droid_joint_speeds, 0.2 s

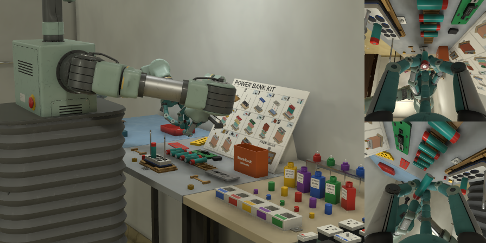R joints 78 36 -85 101 -93 58 40, 495 -4 126, 0 70 -71, -100 -1 0, 16, tips 0 -20 147, 10 9 145, -10 9 145. L joints 62 35 -58 101 -108 81 63, 501 27 150, 1 -72 -69, 86 35 -36, 26, tips 0 21 147, 18 -10 147, -18 -10 147. Torso joints 346. Base. Camera -588 -1786 577, 50 84 -20, 86 -51 -1

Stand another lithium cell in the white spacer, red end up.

[0.00, 0.00, 0.00, 0.00, 0.00, 0.00, 0.00, 0.99, 0.000, 0.000, 0.000, 0.000, 0.000, 0.000, 0.000, 0.000, 0.000, 0.00, 0.00, 0.00, 0.00, 0.00, 0.00, 0.00, 0.88, 0.000, -0.024, 0.000, -0.020, 0.009, -0.001, 0.017, 0.012, 0.000, 0.000, 0.000, 0.000, 0.00]
